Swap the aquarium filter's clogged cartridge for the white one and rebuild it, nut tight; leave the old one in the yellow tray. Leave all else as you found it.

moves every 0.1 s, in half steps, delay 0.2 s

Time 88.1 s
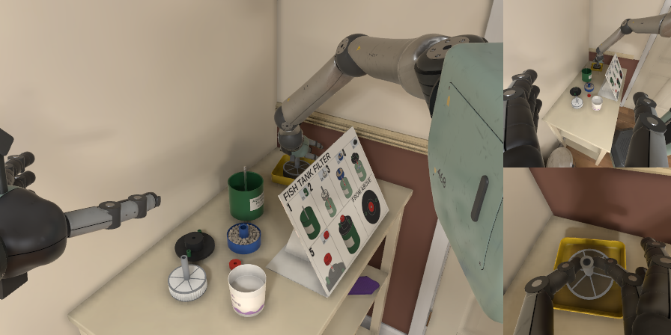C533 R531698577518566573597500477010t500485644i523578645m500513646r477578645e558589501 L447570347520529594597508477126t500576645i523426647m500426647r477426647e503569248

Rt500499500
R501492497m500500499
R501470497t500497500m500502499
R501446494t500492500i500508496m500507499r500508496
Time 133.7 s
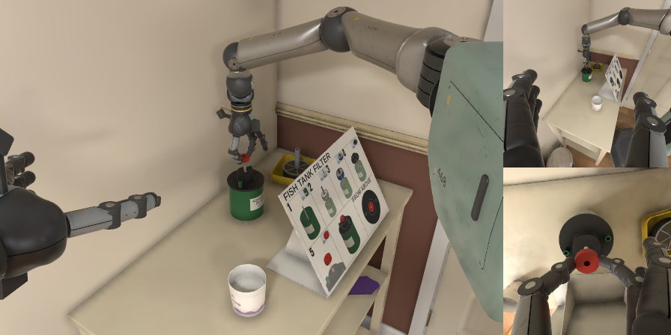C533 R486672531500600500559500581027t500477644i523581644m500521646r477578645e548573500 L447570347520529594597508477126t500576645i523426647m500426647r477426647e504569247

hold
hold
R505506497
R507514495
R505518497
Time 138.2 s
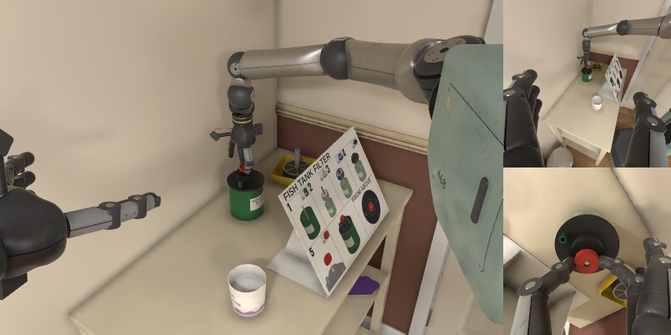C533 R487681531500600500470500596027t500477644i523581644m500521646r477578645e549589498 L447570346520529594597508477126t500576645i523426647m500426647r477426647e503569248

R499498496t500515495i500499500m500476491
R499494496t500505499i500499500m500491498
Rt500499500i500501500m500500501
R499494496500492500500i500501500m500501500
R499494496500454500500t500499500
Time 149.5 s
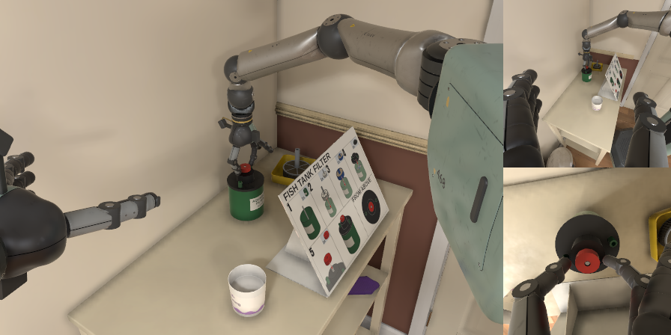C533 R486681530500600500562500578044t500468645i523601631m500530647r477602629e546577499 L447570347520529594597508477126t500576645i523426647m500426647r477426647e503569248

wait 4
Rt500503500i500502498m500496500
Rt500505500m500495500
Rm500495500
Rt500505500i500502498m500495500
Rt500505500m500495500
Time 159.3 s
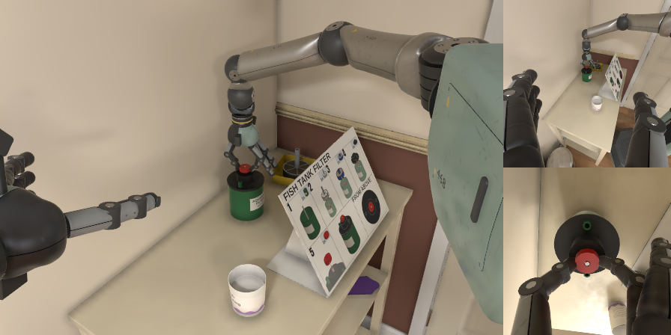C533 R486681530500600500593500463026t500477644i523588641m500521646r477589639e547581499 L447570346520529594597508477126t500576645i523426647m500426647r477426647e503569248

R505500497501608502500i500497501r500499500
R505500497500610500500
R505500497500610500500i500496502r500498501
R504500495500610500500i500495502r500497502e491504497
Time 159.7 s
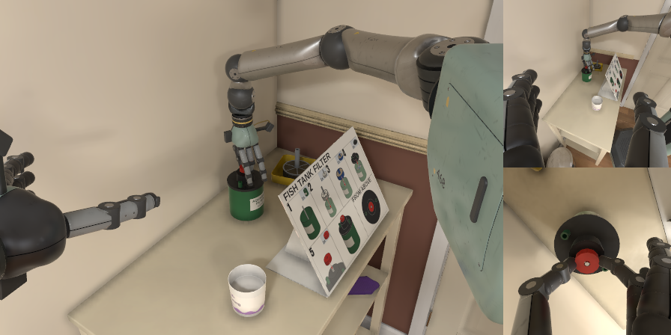C533 R486681530500600500535500406026t500477644i523583643m500521646r477583643e548583499 L447570347520529594597508477126t500576645i523426647m500426647r477426647e503569248

R504500495502610499500
R504500495502610499500
R504500495500610500500m500470487r500500499
R504500495501610502500
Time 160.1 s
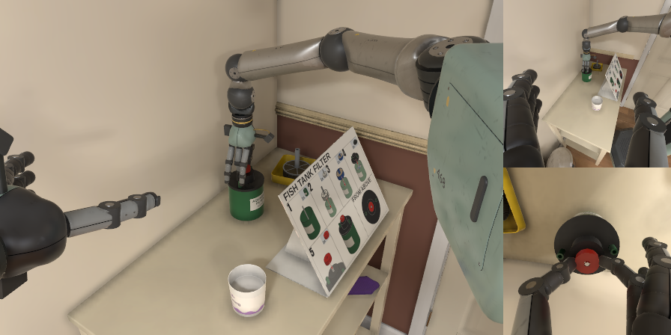C533 R486681531500600500454500411026t500477644i523579645m500521646r477582644e548584499 L447570347520529594597508477126t500576645i523426647m500426647r477426647e503569248

R504500495501610502500
R504500495500610500500r500497501
R502500496500608500500
R501500494500610500500
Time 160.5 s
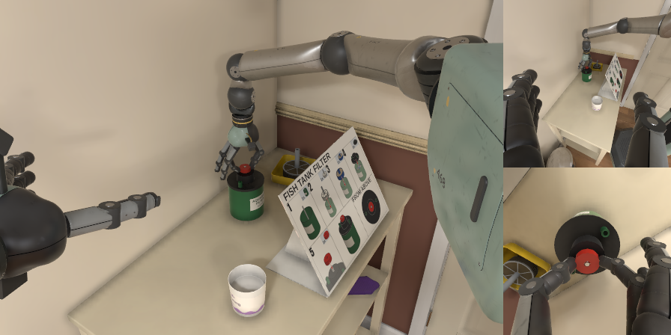C533 R487681531499600500403500474026t500477644i523578645m500521646r477581644e549586499 L447570347520529594597508477126t500576645i523426647m500426647r477426647e503569248

R501500494500610500500
R501500494500610500500
R501500494500610500500
R501500494500608500500e492504496
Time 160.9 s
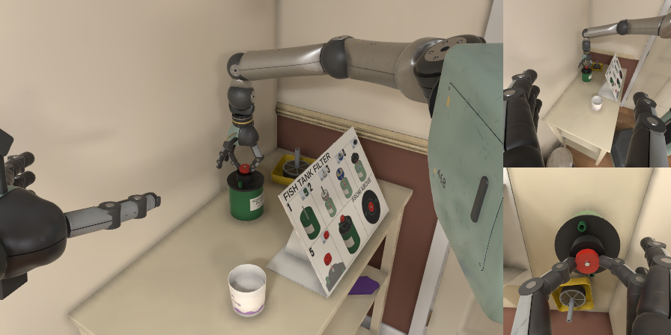C533 R487681531500600500415500553026t500477644i523578645m500521646r477578645e549589498 L447570347520529594597508477126t500576645i523426647m500426647r477426647e503569248

R501500494503584501500
R501500497503540501500
R501500497500510500500
hold
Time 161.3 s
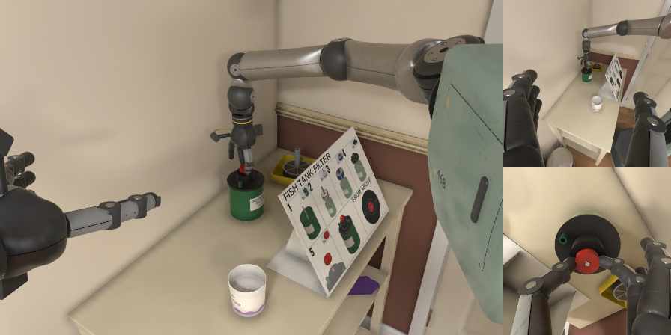C533 R487681530500600500475500597026t500478644i523578645m500522646r477578645e549590498 L447570347520529594597508477126t500576645i523426647m500426647r477426647e503569248

hold
R501496497t500511497m500484495
R502494496t500501500m500499500
Rt500499500m500501500
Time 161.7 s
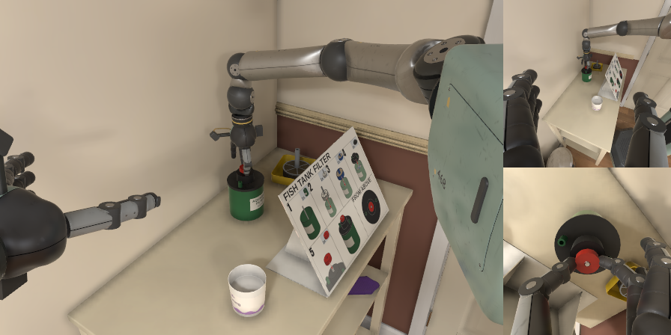C533 R487681530501600500480500598026t500477644i523578645m500522646r477578645e548590498 L447570346520529594597508477126t500576645i523426647m500426647r477426647e503569248

R501494497500492500500
R501494497500454500500t500499500
R502496496498412501500m500500499
R502496496498394501500t500495500i500502499m500504500r500502499
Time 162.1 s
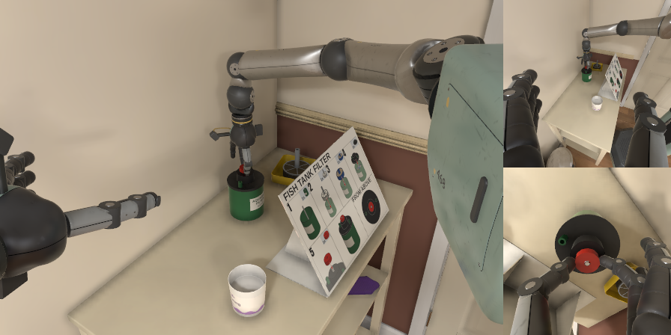C533 R487681530501600500478500598031t500475645i523578645m500524646r477578645e549590498 L447570347520529594597508477126t500576645i523426647m500426647r477426647e503569248

R503496498500392500500t500493500i500512494m500506500r500512494
R503498498500392500500i500517491r500514492
R503498498500390500500t500496500i500514492r500514492
R502496496500388500500i500513491m500501500r500513491
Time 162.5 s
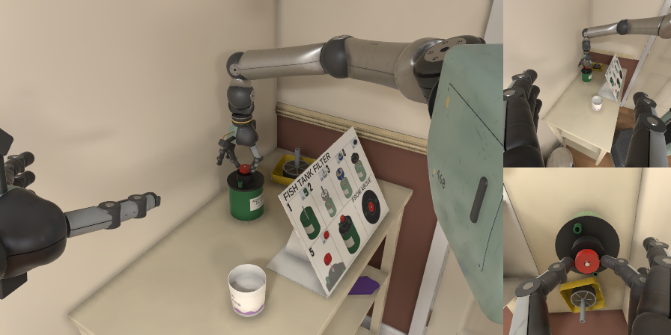C533 R487681530500600500413500550039t500471645i523584642m500528646r477584642e549588499 L447570347520529594597508477126t500576645i523426647m500426647r477426647e503569248

R502496496500390500500i500510492r500510493
R503498498499390498500r500509493
R503498498499390498500
R502498496500390500500i500502498e492488498
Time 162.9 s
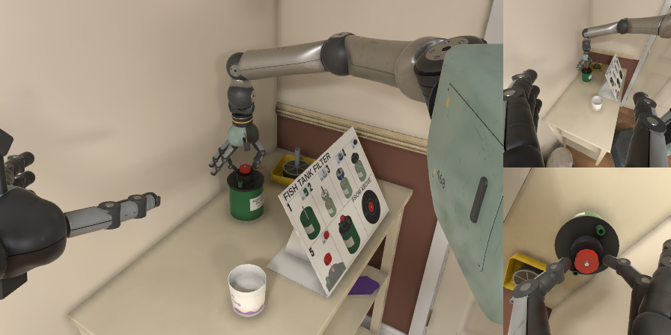C533 R487681530500600500402500479043t500469645i523598633m500530646r477597634e549587499 L447570347520529594597508477126t500576645i523426647m500426647r477426647e503569248

R503496498500390500500
R503496498500390500500
R503498498500392500500
R501498497500392500500
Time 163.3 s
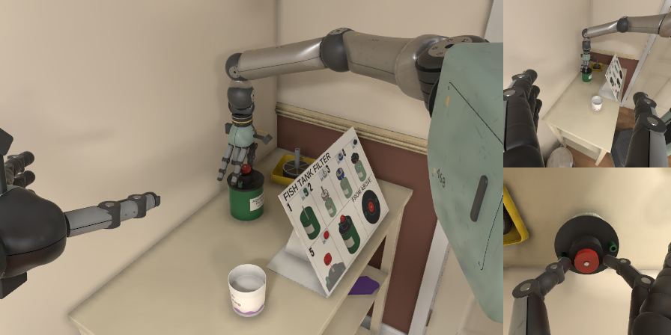C533 R487681530500600500460500409044t500468645i523602630m500530646r477602630e549584499 L447570347520529594597508477126t500576645i523426647m500426647r477426647e503569248

R502498499500390500500
R502496496499390498500
R503496498499388498500
R503496498498390501500
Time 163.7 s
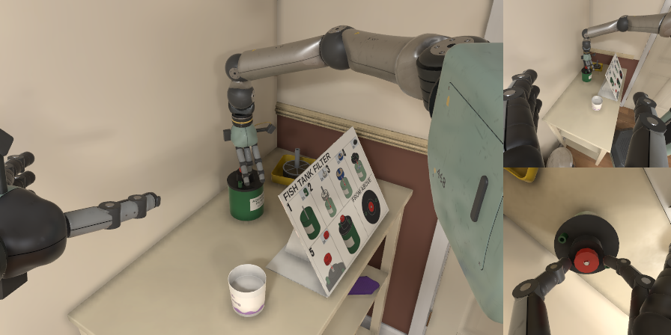C533 R486681530500600500529500404044t500468645i523602629m500530646r477602629e548583499 L447570347520529594597508477126t500576645i523426647m500426647r477426647e503569248

R503498498498390501500
R502498496500390500500
R503498498500392500500e486486497
R503496498500392500500
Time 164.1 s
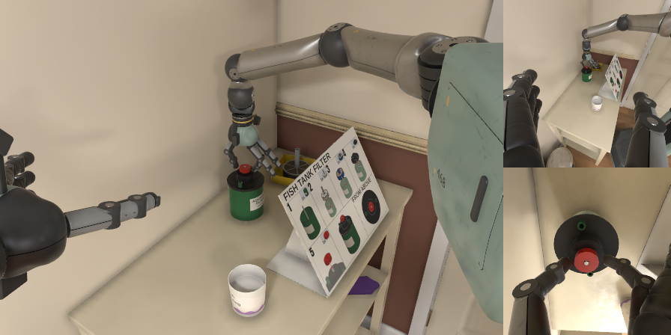C533 R487681530500600499595500467044t500468645i523602629m500530646r477602629e548582499 L447570347520529594597508477126t500576645i523426647m500426647r477426647e503569248

R501496497500392500500
R502500496500390500500
R503500498498396501500
R503498498500436500500
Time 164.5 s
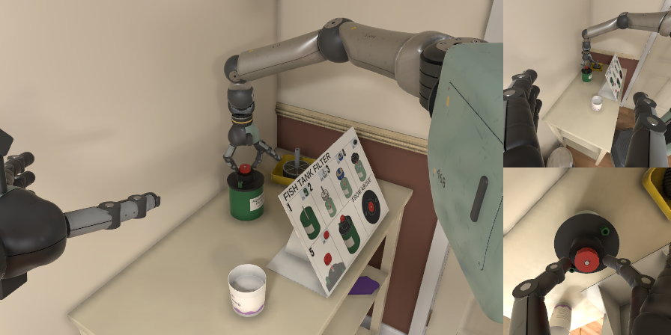C533 R486681530500600500588500547044t500468645i523602629m500530646r477602629e547579499 L447570347520529594597508477126t500576645i523426647m500426647r477426647e503569248

hold
hold
hold
Rt500504500m500497500
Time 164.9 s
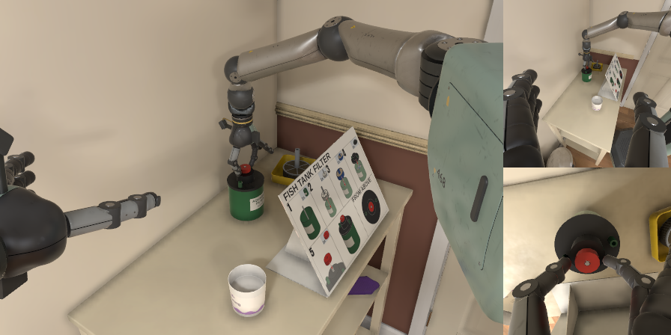C533 R487681530500600500563500577044t500468645i523602629m500530646r477602629e547578499 L447570347520529594597508477126t500576645i523426647m500426647r477426647e503569248

Rt500505500m500496500
Rt500505500m500496500
Rt500505500m500496500
Rt500505500m500496500
Rt500505500m500496500
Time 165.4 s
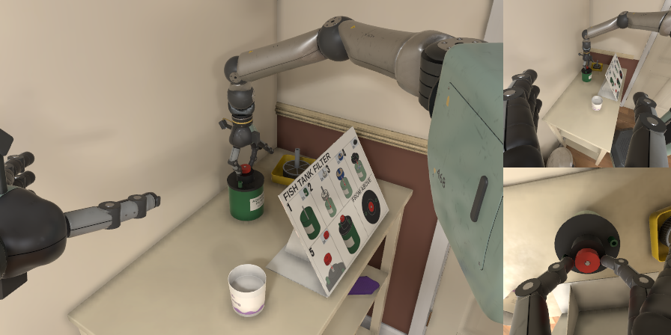C533 R487681530500600500564500577037t500472645i523602629m500527646r477602629e547578499 L447570347520529594597508477126t500576645i523426647m500426647r477426647e503569248

Rt500505500m500496500
Rt500506498m500492498
Rt500518493i500495504m500473489r500497502
Rt500529486i500494505m500458477r500494505
R503498498500524500500t500531484i500494505m500455473r500494505
R503498498500568500500t500532484i500494505m500455473r500494505
